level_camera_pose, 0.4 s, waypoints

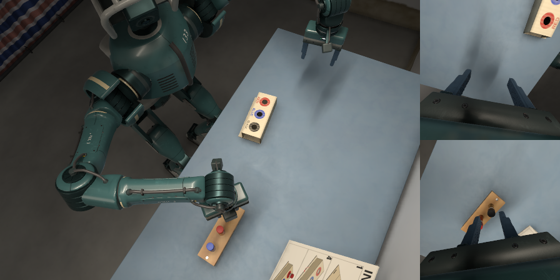R -52 790 169, 0 100 0, 93 -1 37, 41. L 255 765 642, 0 100 -1, -91 0 42, 81. Base. Camera 907, -11 89 43, 99 12 0
R487698292500600500593499537041 L564691411500600499409500542081 B500500500

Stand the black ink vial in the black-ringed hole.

R488708292
